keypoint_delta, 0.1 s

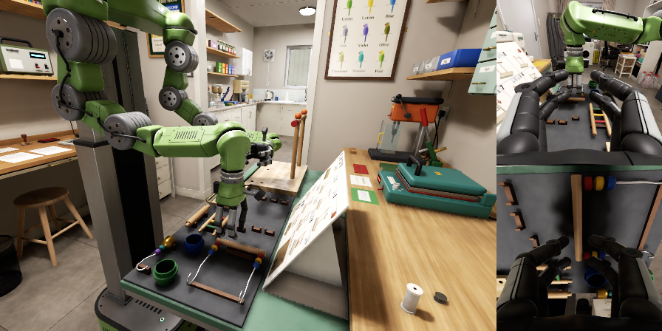R -36 376 540, 0 100 0, -35 0 -93, 27, tips 18 -21 147, 18 21 146, -18 21 146, -18 -21 146. L 24 233 754, -34 -1 -94, -94 -1 34, 30, tips 19 23 147, 18 -23 147, -18 -23 147, -18 23 146. Base. Camera 462, 1 33 94, 100 -3 0

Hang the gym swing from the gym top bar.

R498523502502499503499499495t500500500i500500500m500500500r500500500 L499500500496499502505499499t500501500i500499500m500500500r500500500
